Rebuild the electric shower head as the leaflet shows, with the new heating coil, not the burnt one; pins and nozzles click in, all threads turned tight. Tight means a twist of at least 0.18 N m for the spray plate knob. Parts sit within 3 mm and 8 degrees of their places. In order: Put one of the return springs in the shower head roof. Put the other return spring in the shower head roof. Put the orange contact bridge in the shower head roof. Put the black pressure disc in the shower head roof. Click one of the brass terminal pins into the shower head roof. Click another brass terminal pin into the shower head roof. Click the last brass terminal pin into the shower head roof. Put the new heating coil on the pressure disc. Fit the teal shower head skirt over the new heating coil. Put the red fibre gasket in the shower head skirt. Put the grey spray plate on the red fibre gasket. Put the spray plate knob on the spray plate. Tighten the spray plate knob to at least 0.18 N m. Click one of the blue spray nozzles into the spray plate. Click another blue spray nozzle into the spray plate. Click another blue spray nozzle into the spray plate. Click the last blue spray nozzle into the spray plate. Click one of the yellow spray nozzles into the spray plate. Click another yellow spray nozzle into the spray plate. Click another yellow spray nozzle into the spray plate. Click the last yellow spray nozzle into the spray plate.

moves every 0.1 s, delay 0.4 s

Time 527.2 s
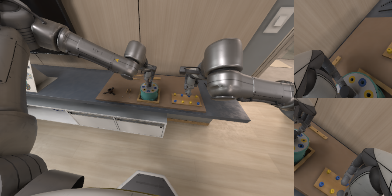C546 R548578339500600500514500599003t517537622i518565624m507547580r489543571e627558298 L504591370497600499436497423010t515468634i516432636m507452572r489455563e406511326 E509545

L499499500500534500500t500488497
L499500499499540500500t500488497
L499499499499549501500t500488497e514546522
L499499499499556500500t500488497
L499499498499559500500t500488497i503516495e541535523
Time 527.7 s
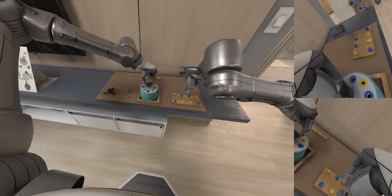C546 R548578339500600500514500599003t517537622i518565624m507547580r489543571e627558298 L503591370498600500404498472011t515468634i516432636m507451568r489454560e407508326 E509545

L499500498499560500500t500488497
L499499498499559501500t500488497e557519517
L499499499500559502500t500488497
L499499499500559502500t500488497e559507508
L499499499500547501500t500487496
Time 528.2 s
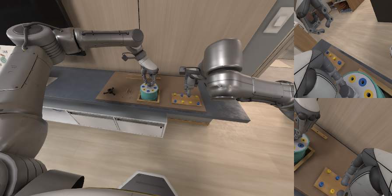C546 R548578338500600500514500599003t517537622i518565624m507547580r489543571e627558298 L503590370499600502416498555011t516468634i516431636m507451567r489453560e415528335 E509545

L499499499500525501500t500487496
L498499499t500487496
Lt500487496
Lt500487496
Lt500491498i501510497
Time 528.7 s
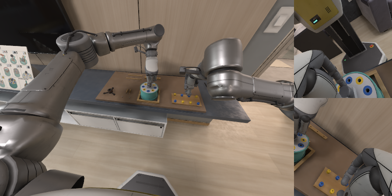C546 R547578338500600500514500599003t517537622i518565624m507547580r489543571e626557298 L503590370501600502500498600011t515469634i517432636m507451567r489453560e439533341 E509545

Lt500497499i500503499
L499499499500494501500t500501500i500499500
L499499499500475500500
L499499499501455500500e465497497
L498499500501443499500t500501500i500499500e451492493
